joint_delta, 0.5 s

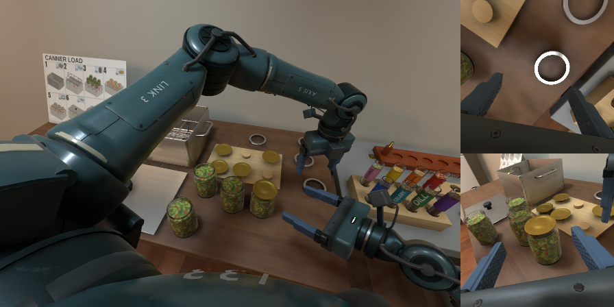R joints 65 44 -96 116 -76 4 -41, 390 47 136, 18 95 -26, 98 -19 -1, 88. L joints 102 9 -119 66 -67 70 93, 549 49 113, 0 0 -100, 68 -74 0, 89. Torso joints 407. Base. Head 33 43. Camera 99 45 520, 61 40 -68, 55 -83 0

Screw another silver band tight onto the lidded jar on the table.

R499500501500500501499500 L431431491359499488527500 E499500
